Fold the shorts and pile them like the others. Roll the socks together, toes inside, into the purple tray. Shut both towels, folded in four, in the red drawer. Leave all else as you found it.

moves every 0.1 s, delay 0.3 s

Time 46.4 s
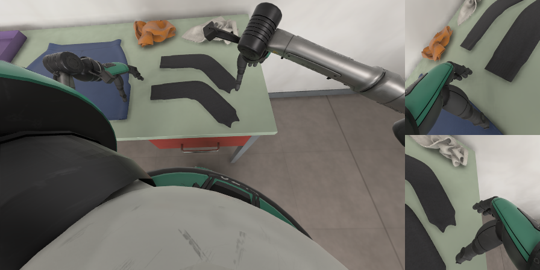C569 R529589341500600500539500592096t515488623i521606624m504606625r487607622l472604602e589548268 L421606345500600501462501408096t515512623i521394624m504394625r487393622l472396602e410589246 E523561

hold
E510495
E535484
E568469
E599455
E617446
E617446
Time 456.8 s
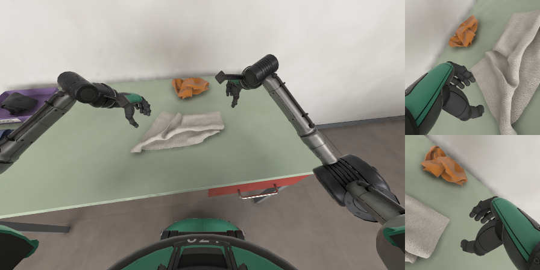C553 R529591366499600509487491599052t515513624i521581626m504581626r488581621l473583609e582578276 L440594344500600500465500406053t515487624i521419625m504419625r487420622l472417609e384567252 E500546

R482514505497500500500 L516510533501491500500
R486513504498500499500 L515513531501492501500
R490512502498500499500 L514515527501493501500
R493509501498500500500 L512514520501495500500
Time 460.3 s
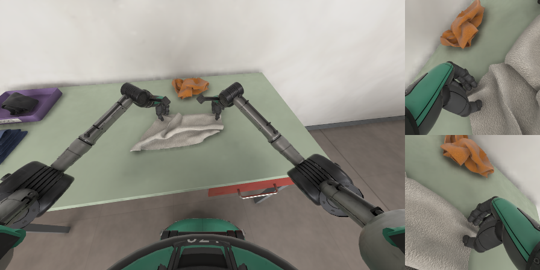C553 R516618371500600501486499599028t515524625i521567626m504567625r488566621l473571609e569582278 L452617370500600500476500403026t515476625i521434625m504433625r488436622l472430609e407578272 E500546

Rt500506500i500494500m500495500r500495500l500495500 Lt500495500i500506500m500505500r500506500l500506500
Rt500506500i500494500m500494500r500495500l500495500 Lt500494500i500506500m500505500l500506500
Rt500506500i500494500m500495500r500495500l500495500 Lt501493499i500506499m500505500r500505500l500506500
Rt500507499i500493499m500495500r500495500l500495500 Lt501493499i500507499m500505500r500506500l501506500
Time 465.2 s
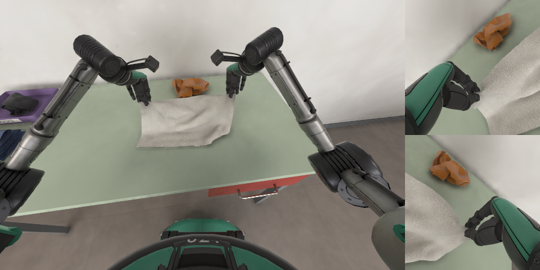C553 R526579362500600501486499599001t515536625i521551626m508552626r488547622l472549610e579574282 L447579350500600500505500400000t515462625i522449626m506449625r487453622l472451610e397570270 E500546

hold
hold
hold
hold
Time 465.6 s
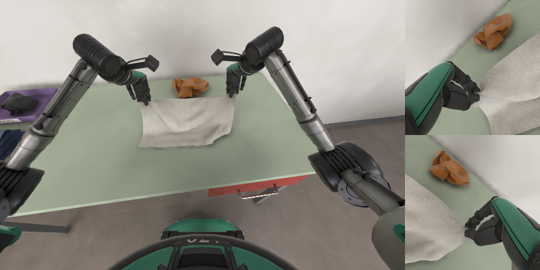C553 R526579362500600500486500599001t515536625i521551626m508552626r488547622l472549610e579574282 L447579350500600500505500400000t515462625i522449626m506449625r487453622l472451610e397570270 E500546

hold
hold
hold
R501494497503500500500 L500494497503500501500
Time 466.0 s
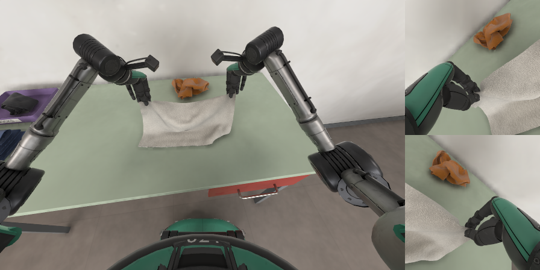C553 R526579362500600500486500599001t515536625i521551626m508552626r488547622l472549610e579574282 L447579350500600500505500400000t515462625i522449626m506449625r487453622l472451610e397570270 E500546

R502488495506500501500 L500488494506500501500
R503481491510500501500 L500481491510499501500
R503476488513500502500 L500476489513499500500
R503473487514500502500 L500473487515499501500
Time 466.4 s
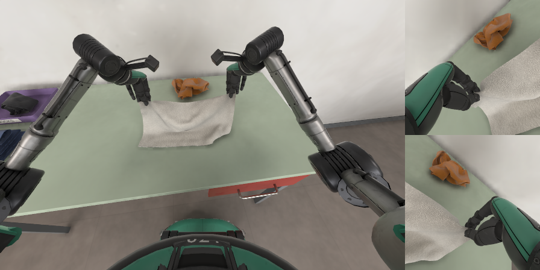C553 R527578361500600502486498599001t515536625i521551626m508552626r488547622l472549610e579574282 L447578350500600501505501400000t515462625i522449626m506449625r487453622l472451610e397570269 E500546

R504472487515500502500 L500472487515499501500
R504472488515500502500 L500472487516499501500
R504472488515500502500 L500472488516499501500
R503474488514500502500 L500474488514499501500
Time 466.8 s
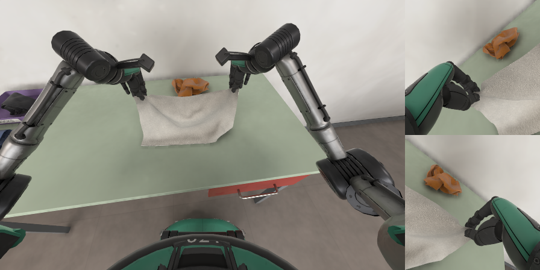C553 R528569358498598519487481597001t515536625i521551626m509552626r488547622l472549610e584575278 L447569347498598519506519402000t515462625i522449626m506449625r487453622l472451610e393569265 E500546

R503478490513499502500 L500478490512499501500
R502483492510499502500 L500483492509499501500t507456474
R502488495507500501500e508499495 L500488494507500501500
R501494497 L500493497
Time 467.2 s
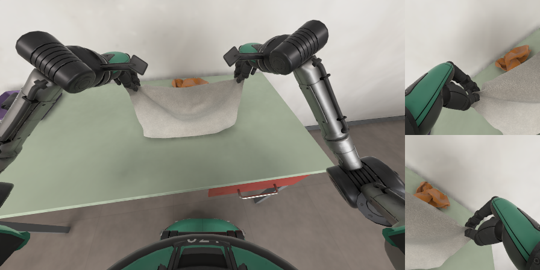C553 R529557354495592540488460591001t515536625i522551626m509553626r488547622l472549610e589577274 L447557342497591540507540409000t515462624i522448626m506448625r487453622l472451610e389567260 E500546

R500498499
hold
hold
hold
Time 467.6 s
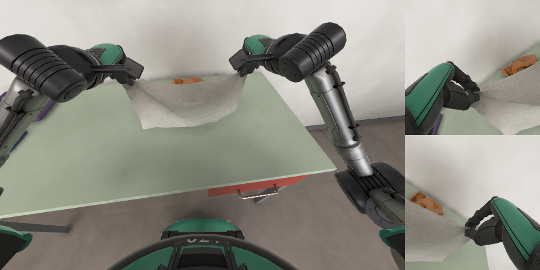C553 R530552352494587549488450586001t516537625i522551626m509553627r488547622l472549610e592577271 L447552340495587550507550414000t515461624i522448626m506448626r487453622l472451610e387567258 E500546

hold
hold
hold
hold
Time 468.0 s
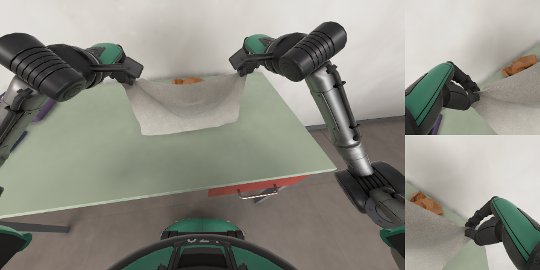C553 R530552351494587549488450586001t516537625i522551626m509553627r488547622l472549610e592577271 L447551340496587550507550414000t515461624i522448626m506448626r487453622l472451610e387567258 E500546

hold
hold
hold
hold
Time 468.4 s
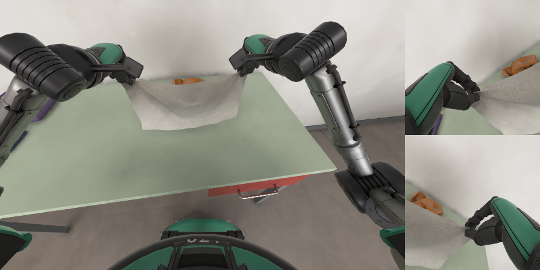C553 R530552351494587549488450586001t516537625i522551626m509553627r488547622l472549610e592577271 L447551340496587550507550414000t515461624i522448626m506448626r487453622l472451610e387567259 E500546

hold
hold
hold
hold
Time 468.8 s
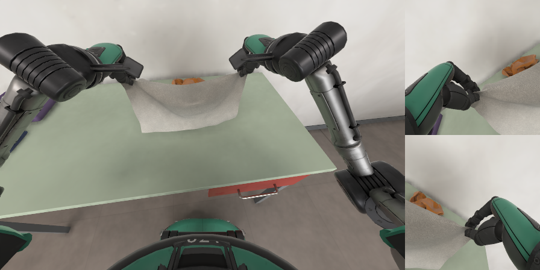C553 R530552351494587549488450586001t516537625i522551626m509553627r488547622l472549610e592577271 L447551340496587550507550414000t515461624i522448626m506448626r487453622l472451610e387567259 E500546

hold
hold
hold
hold
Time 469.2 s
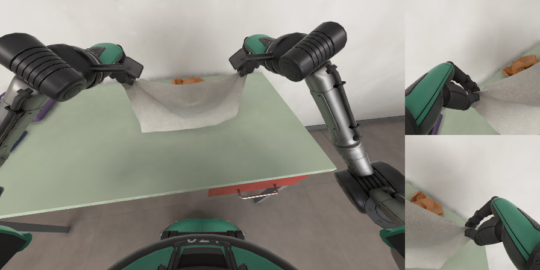C553 R530552351494587549488450586001t516537625i522551626m509553627r488547622l472549610e592577271 L447551340496587550507550414000t515461624i522448626m506448626r487453622l472451610e387567259 E500546

hold
hold
hold
hold
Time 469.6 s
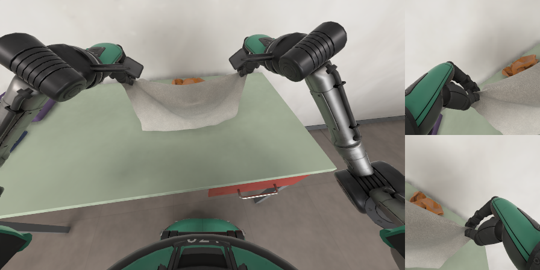C553 R530552351494587549488450586001t515537625i522551626m509553627r488547622l472549610e592577271 L447551340496587550507550414000t515461624i522448626m506448626r487453622l472451610e387567259 E500546

hold
hold
hold
hold
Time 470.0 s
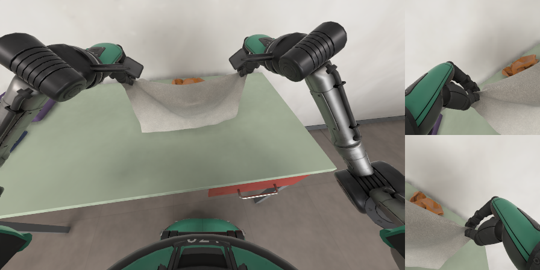C553 R530552351494587549488450586001t515537625i522551626m509553627r488547622l472549610e592577271 L447551340496587550507550414000t515461624i522448626m506448626r487453622l472451610e387567259 E500546

hold
hold
hold
hold
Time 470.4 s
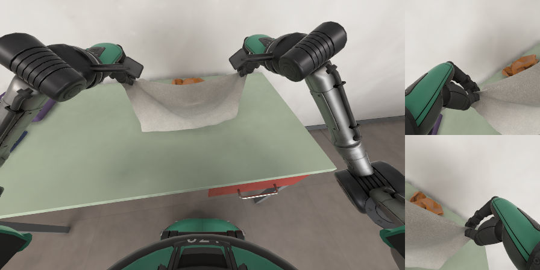C553 R530552351494587549488450586001t515537625i522551626m509553627r488547622l472549610e592577271 L447551340496587550507550414000t515461624i522448626m506448626r487453622l472451610e387567259 E500546

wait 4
R504500499497500500500 L496500497497499499500e497496500
R509501497494500500500 L492501495494498499500e497494501
R511501497493500499500 L491501494492497499500e498495502
R511500497492500498500 L491501494492497499500
R510500497492500499500 L491500494492497499500
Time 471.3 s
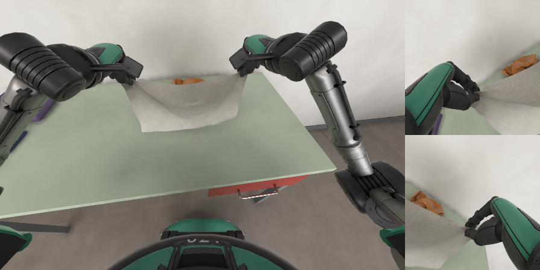C553 R530552351493588548488452587001t515536625i522551626m509553627r488547622l472549610e592576271 L446551339496587548508548413000t515461624i522448626m506448626r487453622l472451610e387566258 E500546

R509501496492500499500 L491501494492498499500
R507500498t506546473m496485492 L494500496495499500500
L497500498
R503500500
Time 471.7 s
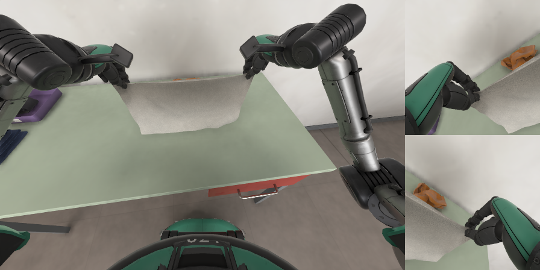C553 R534552350495592539487461591001t515536625i522551626m509553626r488547622l472549610e593574273 L443552337495592539511540409000t515462624i522448626m506448626r487453622l472451610e386564259 E500546

Rm496485492
hold
hold
hold
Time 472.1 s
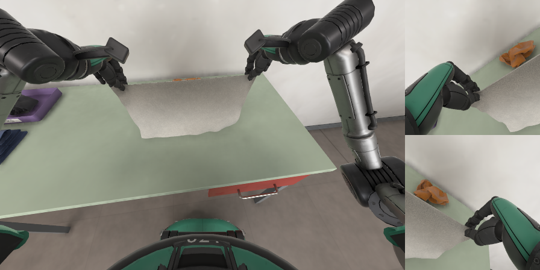C553 R536553349494594534487466593001t516536625i522551626m509552626r488547622l472549610e593573273 L442553335496594534513534407000t515462625i522448626m506448626r487453622l472451610e386564260 E500546

Ri496472485
hold
hold
hold
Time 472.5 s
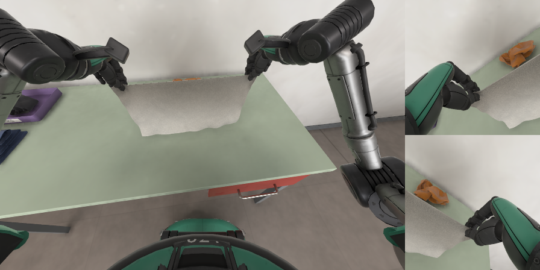C553 R536553349494594534487466593001t514536625i522551626m505553626r488547622l472549610e593573273 L442553335496594534513534407000t515462625i522448626m506448626r487453622l472451610e386564260 E500546

hold
R501497504 L498497504
R500495508502501499500 L498495508502499501500
R498494512503501500500 L499494512503499501500
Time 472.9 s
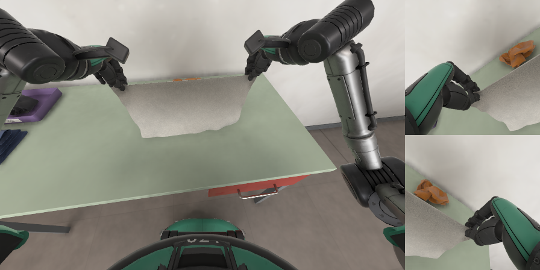C553 R536553349494594534487466593001t515536625i522551626m505553626r488547622l472549610e593573273 L442553335496594534513534407000t515462625i522448626m506448626r487453622l472451610e386564260 E500546

R497494515503500500500 L499494515503500501500
R497494518504500500500 L499494518504500501500
R496495519504500500500 L499496519504500501500
R496498519504500501500 L498498519504500501500
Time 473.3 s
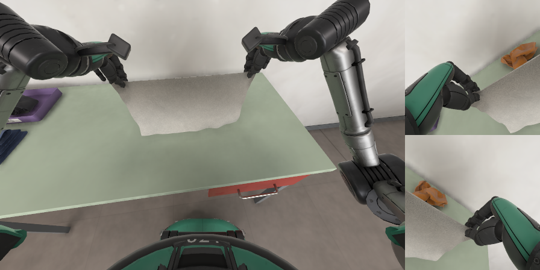C553 R535552351495593535487464593001t515536625i522551626m505553626r488547622l472549610e592573275 L442552338495594535513535407000t515462625i522448626m506448626r487453622l472451610e387564262 E500546

R497499519504501501500 L497499519504500500500
R497502519 L498502519
R497504517500500500500 L498504517500500500500
R499508509496500499500 L499508509496500500500
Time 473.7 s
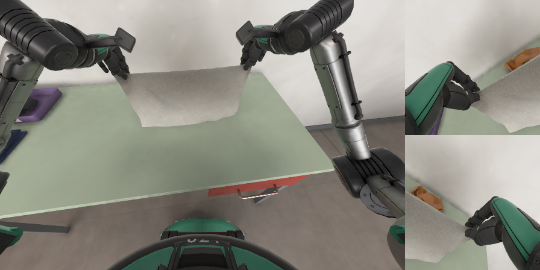C553 R533550359494592540487460591001t515536625i522551626m505553627r488547622l472549610e589572277 L441550346494592540513540409000t515462624i522448626m506448626r487453622l472451610e389564264 E500546

R501511499493500499500 L500512500493500499500
R502515492491500498500 L501516492491500499500
R502517489490500498500 L501517488490500499500
R502517488491500499500 L501515488491500499500i496527486
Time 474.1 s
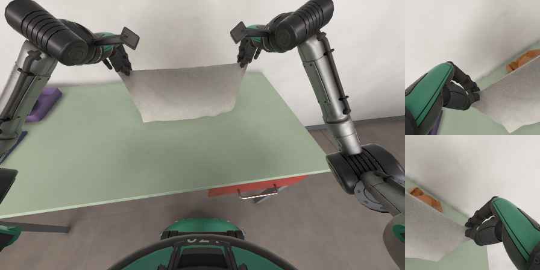C553 R532552365494592539487461591001t514536625i522551626m505553627r488547622l472549610e587571279 L441552352494592539513539409000t515462624i522448626m506448626r487453622l472451610e391565266 E500546

R502515487492500499500 L502514488492500499500
R502512487493500499500t507547473 L502512486493500499500
R503511486493500499500 L502511485493500499500m499514493
R503510484493500499500m501484492 L501510484493500499500
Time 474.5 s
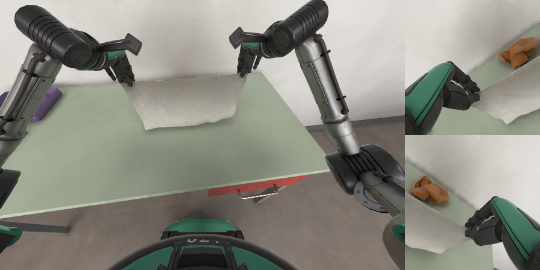C553 R533559361496596527487473595001t514536625i522551626m505553626r488547622l472549610e587572279 L441559348496596527513527405000t515462625i522448626m506448626r487453622l472451610e391566266 E500546

R503510483493500498500 L502510484493500499500
R502510484493500499500 L502510483493500499500m497513493
R502510484493500499500m504485492 L502510484493500499500e496499496
R502510484493500499500 L502511484493500499500t506455473
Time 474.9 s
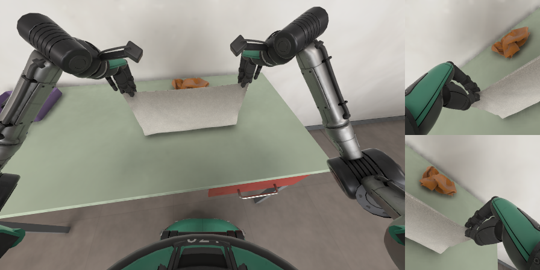C553 R534564355497599517486483598000t514536625i522551626m503552626r488547622l472549610e588573277 L442564342498599517514517402000t515462625i522449626m508449626r487453622l472451610e391567264 E500546

R502511485493500499500 L502511485493500499500
R503511486493500499500 L502511485493500499500i496527486
R503512485493500498500t506547473 L502511485493500499500
R502512485493500499500 L502512486493500500500
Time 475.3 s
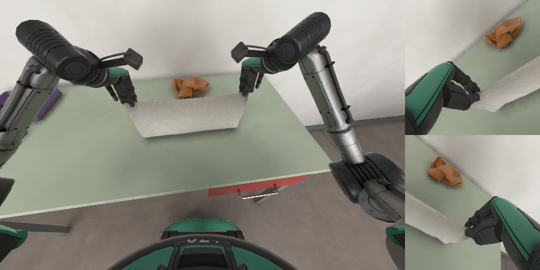C553 R535568347499600507486492599000t515537625i522551626m502550626r488547622l472549610e589574275 L443568335499600507514507401000t515462625i522449626m506449626r487453622l472451610e389567262 E500546

R502513486493500499500 L502512486493500499500e495496494
R502513487493500499500 L502513486493500499500e491491493
R502513486493500499500 L501513486493500499500e492493493
R502513486493500499500e509498496 L501513486493500499500e495499494
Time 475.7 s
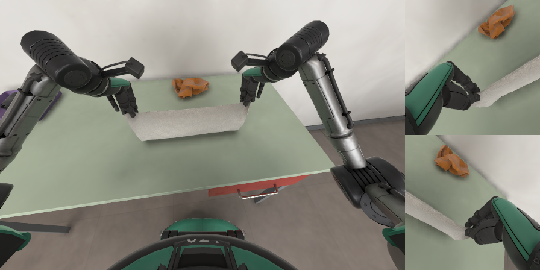C553 R536573341500600498486502599000t516538625i522551626m503550626r488547622l472549610e590576273 L444573328500600498514498401000t515462625i522449626m506449626r487453622l472451610e389568260 E500546

R502513487493500499500e515492496 L501513486493500499500e494496494
R503513487493500499500e516489497 L502513487494500499500e492492494
R503513487493499499500e514491496 L502513487494500499500e494493495
R502512488494499499500e510494496 L501512488494500499500
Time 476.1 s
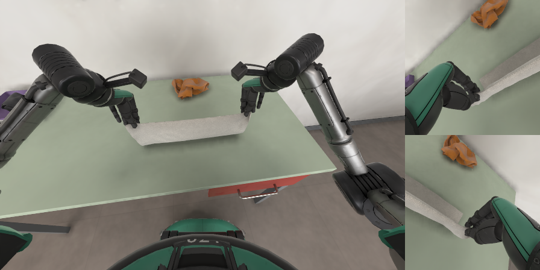C553 R536579335501599488487512598000t516538625i522552626m503550626r488547622l472549610e592577271 L445579322502599488514488402000t515462625i522449626m506449626r487453622l472451610e386566258 E500546

R501510490495500499500e508494497 L501511490494500499500
R501509492496500499500e508494498 L501508492496500500500
R502506494497500500500e507494498 L501506494497501500500
R501503497498500500500e504496499 L500503497
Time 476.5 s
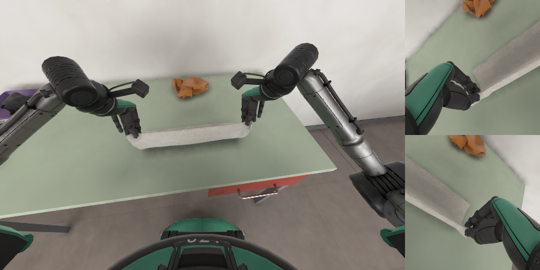C553 R537585329503598479486521597000t515538625i522552626m503550626r488547622l472549610e597573269 L446585316503598479514479403000t515462625i522450626m506449626r487453622l472451610e383564255 E500546

L500500499499500500500
hold
hold
L499500500
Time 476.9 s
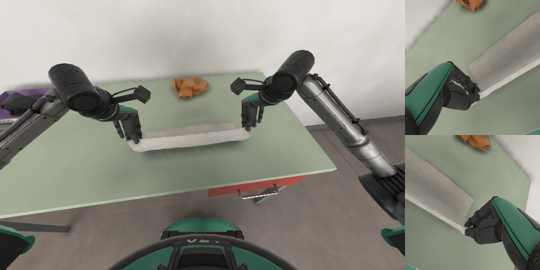C553 R537588327503597475486526596000t515538625i522552626m503550626r488547622l472549610e600571268 L446588314503597475513474404000t515462625i522450626m506449626r487453622l472451610e383564254 E500546

hold
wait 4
R500501502 L500501503
R499504505499500500500 L499503506499500500500
R498506510498500499500 L498505509498500499500
